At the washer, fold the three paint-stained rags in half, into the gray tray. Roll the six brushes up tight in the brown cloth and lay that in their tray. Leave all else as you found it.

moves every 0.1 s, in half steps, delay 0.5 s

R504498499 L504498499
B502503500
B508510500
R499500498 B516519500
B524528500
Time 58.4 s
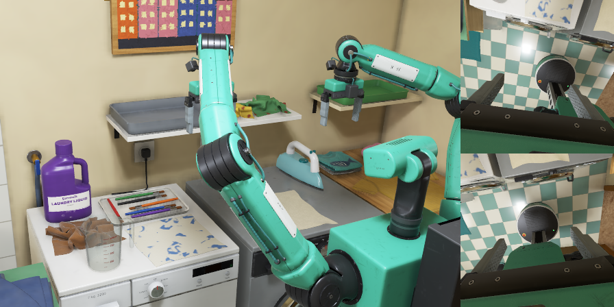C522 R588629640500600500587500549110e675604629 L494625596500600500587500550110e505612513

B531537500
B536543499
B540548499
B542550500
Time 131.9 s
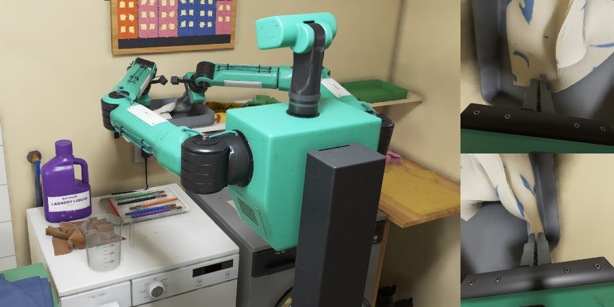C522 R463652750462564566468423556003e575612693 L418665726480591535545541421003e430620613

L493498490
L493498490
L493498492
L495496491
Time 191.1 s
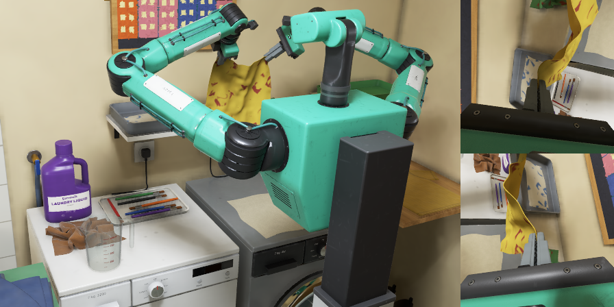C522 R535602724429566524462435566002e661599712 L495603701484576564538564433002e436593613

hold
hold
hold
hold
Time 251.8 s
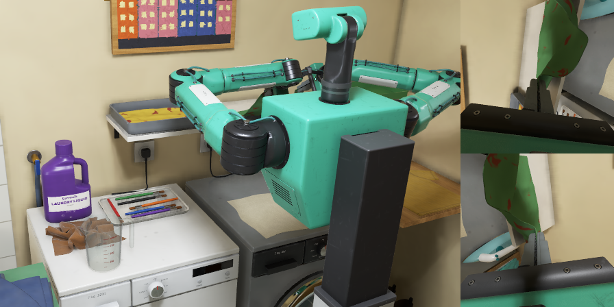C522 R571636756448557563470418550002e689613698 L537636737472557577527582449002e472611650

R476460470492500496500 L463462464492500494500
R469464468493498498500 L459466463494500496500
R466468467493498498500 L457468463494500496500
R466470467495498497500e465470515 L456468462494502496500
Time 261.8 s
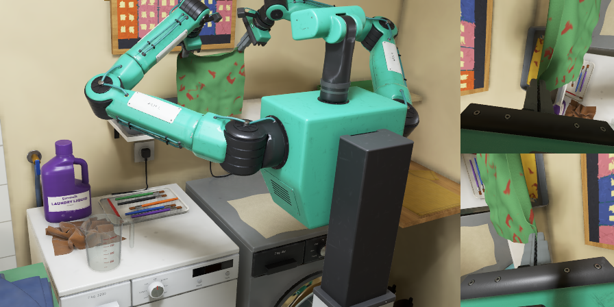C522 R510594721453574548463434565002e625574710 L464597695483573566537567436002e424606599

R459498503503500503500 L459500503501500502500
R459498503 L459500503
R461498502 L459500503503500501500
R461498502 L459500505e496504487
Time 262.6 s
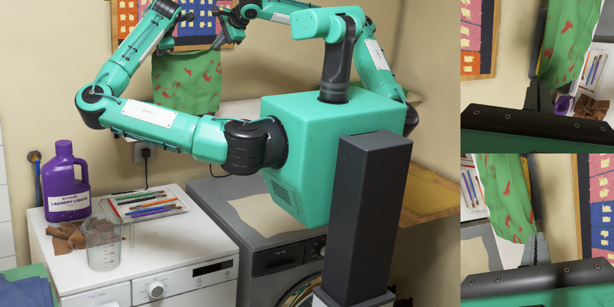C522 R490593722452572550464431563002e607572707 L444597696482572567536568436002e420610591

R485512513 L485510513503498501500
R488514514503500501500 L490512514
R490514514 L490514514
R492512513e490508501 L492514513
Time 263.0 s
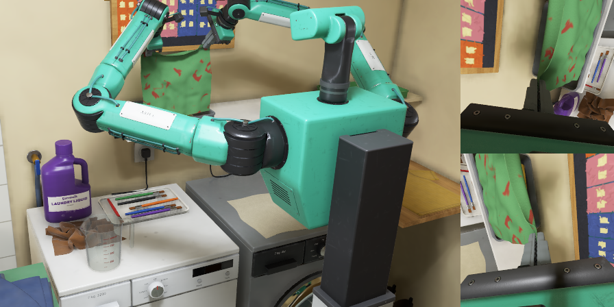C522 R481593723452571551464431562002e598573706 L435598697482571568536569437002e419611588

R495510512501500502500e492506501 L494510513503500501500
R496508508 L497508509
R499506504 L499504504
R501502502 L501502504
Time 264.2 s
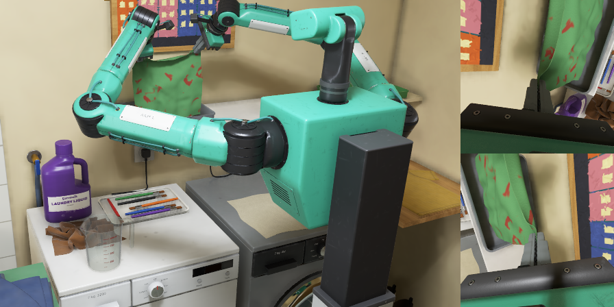C522 R474600730451570552465429561002e593577706 L427605703481570569536571439002e419615589

hold
hold
L504498499
hold
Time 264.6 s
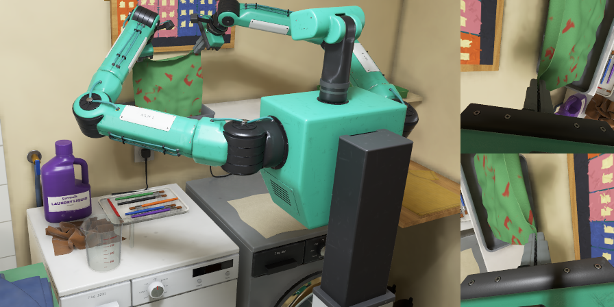C522 R474599729451570552465429561002e593577706 L427604703481570569536571439002e419615589

hold
R506498498
hold
hold
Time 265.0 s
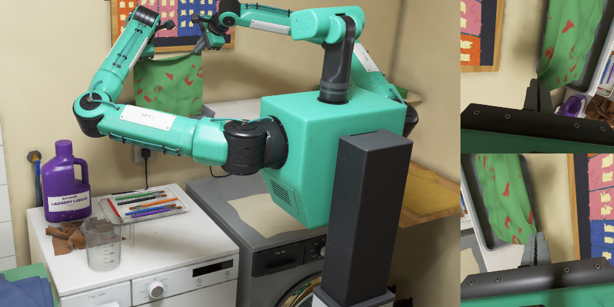C522 R474599730451570552465429561002e593577706 L428604703481570569536571439002e419615589

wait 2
R502500499 L502500499
R503502501 L501502502
R501508504503500501500 L499506504
R498510507 L498508507501502502500
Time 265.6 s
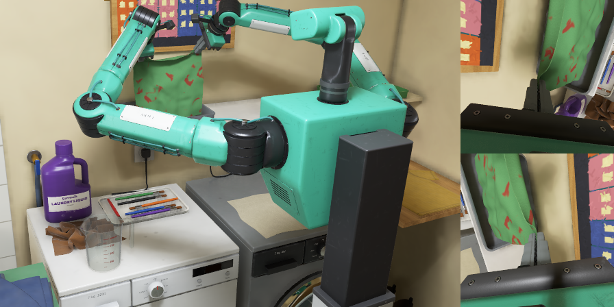C522 R474600730451570552465429561002e593577706 L428604703481570569536571439002e419615589

R497514509 L497510509
R495514510501500502500 L495512510501500502500
R495514512 L495514512
R497514511503500501500 L495514512503500501500
R497514511 L497514511
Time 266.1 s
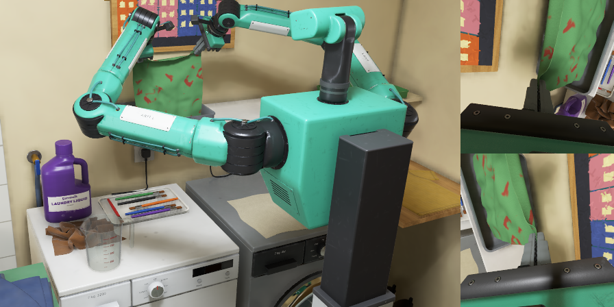C522 R474601730450569553465429561002e593577706 L427606704481570569536571439002e419615589

R495514512 L495512512
R494512514 L495512512501500502500
R496512514501500502500 L496512514
R496512514 L496512514
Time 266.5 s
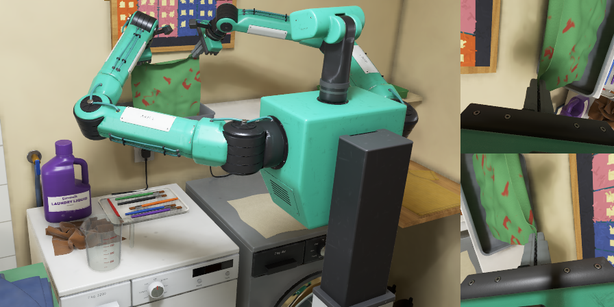C522 R472604733450568553466428560002e592580707 L425609707480569570535571439002e420617590

R496512514503500501500 L496512514
R496514514 L496514514
R496514514 L494514514503500501500
R494514514 L494512514
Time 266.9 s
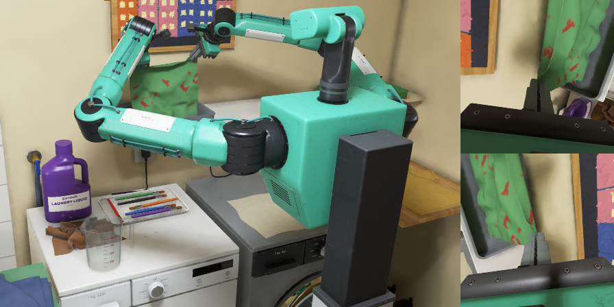C522 R470608736450568553466428560002e591582708 L424612710480568570534572440002e420619591

R494514514e487510498 L494512514
R494514514503500501500 L494514514
R495514516 L495516516501500502500
R495516516 L495516516503500501500
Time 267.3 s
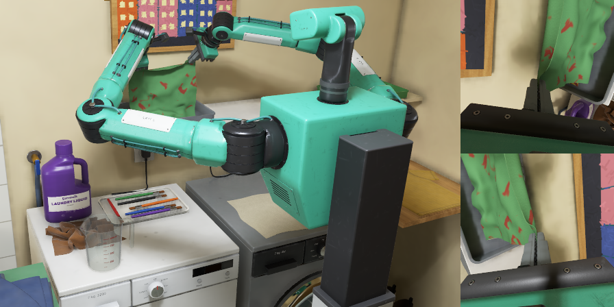C522 R468611739449567554466427559002e590585708 L422616713480568571534572440002e420620593

R495516516501500502500 L495516516
R494516514 L495514516
R495516516 L495514516501500502500
R495516516503500501500 L492514515
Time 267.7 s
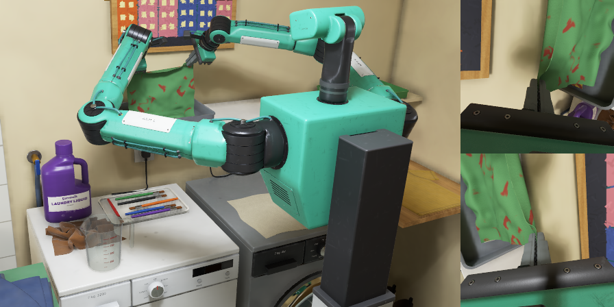C522 R466614743449566555466426558002e588586708 L420619716480567571533573441002e421622594

R493516517 L494516514503500501500
R492516515 L495516516e506506511
R494516514 L495516516e506504513
R495516516503500501500 L495514516501500502500e507506515
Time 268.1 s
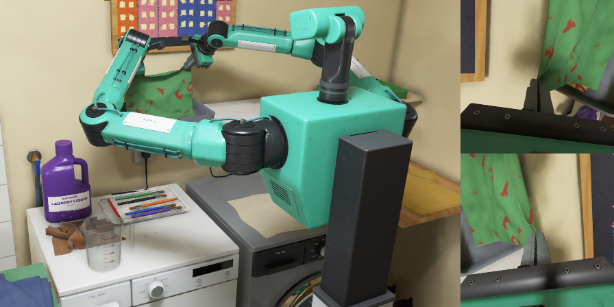C522 R464619747449566555467426558002e586589709 L418623720479566572533574441002e422624596

R495518516 L495518516e507510517
R493514517 L493514517503500501500
R495514516501500502500 L493514517
R494516514 L494516514
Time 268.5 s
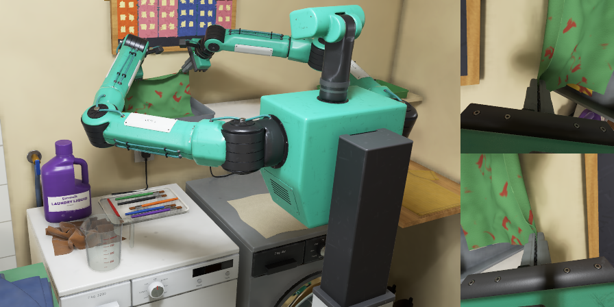C522 R462622751448565555467425557002e583592709 L415627724479565573533575442002e422625598

R494516514503500501500 L495516516
R495516516 L493516517503500501500
R495516516 L495514516
R497514516501500502500 L496512514
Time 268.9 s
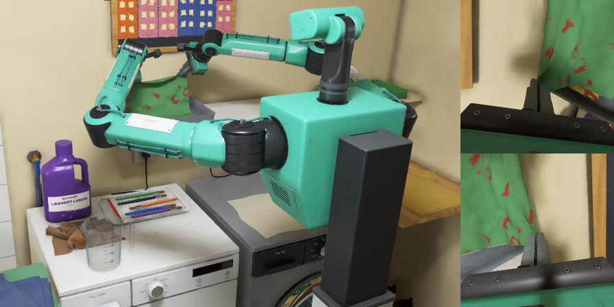C522 R460626755448565556467424557002e581595708 L413631728479565573532575443002e423626600

R497510511 L497510511501500502500
R498508507e483506493 L498508507
R499504503e485504492 L501502504
hold
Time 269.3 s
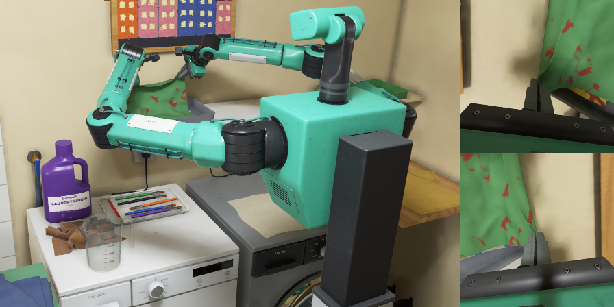C522 R458630758448564557468424556002e579599708 L411635732478564574532576443002e424628602

L502498499
hold
L504498499
hold
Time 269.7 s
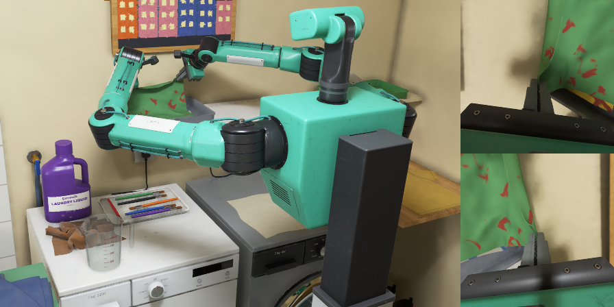C522 R456633761447563557468423556002e577601708 L410638734478564574531576444002e425629604

hold
R507500496 L505498496
R508502493499500498500 L506500494497500499500
R511506490495500497500 L510502491495500497500
R512508486492500496500 L511504488494500496500
R515512482492502496500 L513508483492498496500
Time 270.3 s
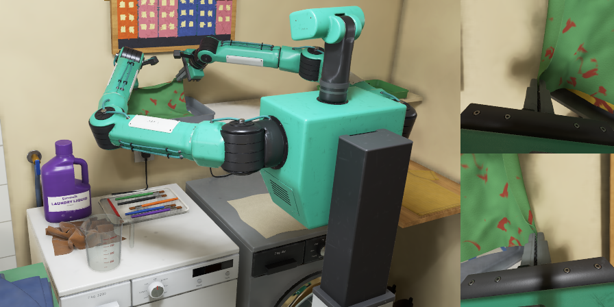C522 R456633761447563557468423556002e576601708 L410638734478564574531576444002e425629605

R516514478492500494500 L515508481490498495500
R518516477490500495500 L515508481490500495500
R519514479490500495500 L513510483490500495500
R517516480490500495500 L514512485490500495500
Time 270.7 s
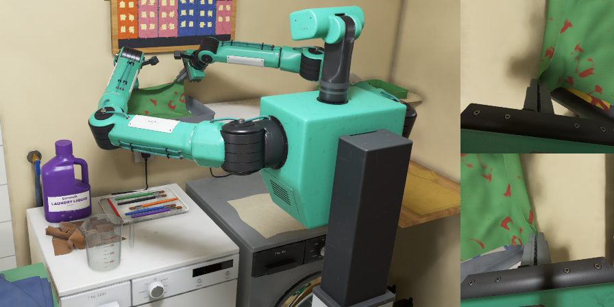C522 R457634760448565555467425558002e577601708 L410639733479566572532575442002e425629604

R515518481490500495500 L512514486490500495500
R513520481490500495500 L510514486489500493500
R513520481489500493500 L511516488489500493500
R513520483489500493500 L511516488490500495500
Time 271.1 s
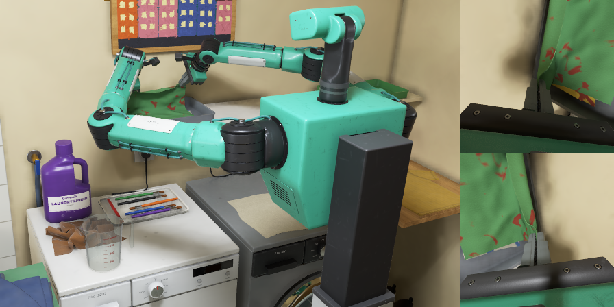C522 R460638755451571551465430562002e578601709 L413641730481571568536569437002e425629603

R513520483490500495500 L511516488490500495500
R513520483490500495500 L509516489490500495500
R513522483490500495500 L510516491490500495500
R514520485492500494500 L510516491490500495500
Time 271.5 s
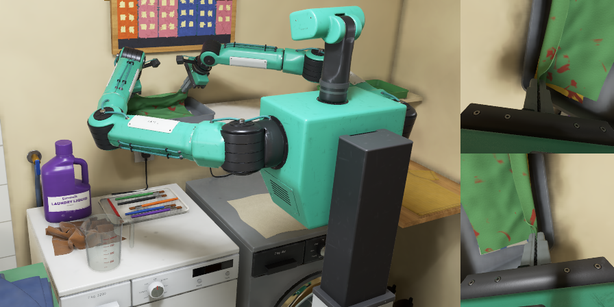C522 R462642752454576546462437567002e580602710 L414644727484577562539563433002e425629603

R512520486492500494500e495508497 L508516491490500495500
R510518486490500495500 L508516491490500495500
R509520489490500495500 L508518491490500495500
R509520489490500495500 L508518491492500494500
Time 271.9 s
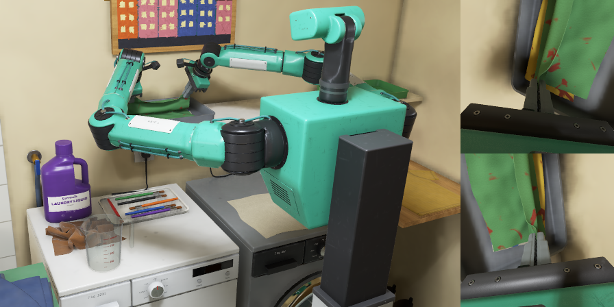C522 R464647748458581540459444572002e580604710 L416648725488581557541556428002e425629604

R509520489492500494500 L506518494492500494500
R509520489492500494500 L506516494490500495500
R509518489491500497500 L508516493491500497500
R510516491492500496500 L506514494492500496500
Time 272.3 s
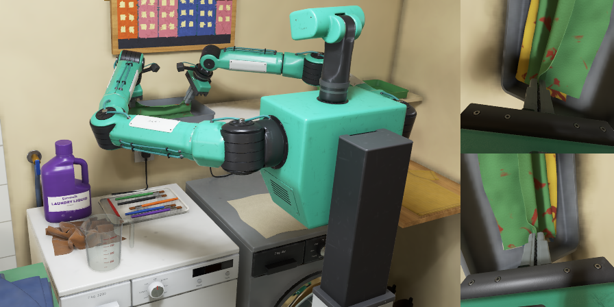C522 R466652746461585534457450575002e580606710 L417652723491586551543549425002e426630605

R510514493492500496500 L504512494492500496500
R506510494495500497500 L504506494
R505506496497500499500 L505502496497500499500
L505500496
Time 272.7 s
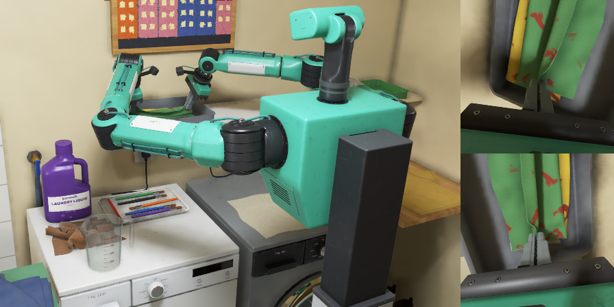C522 R467657744464589528455457578002e578608710 L418657722495589545545542421002e427631607

hold
L504498499
hold
hold
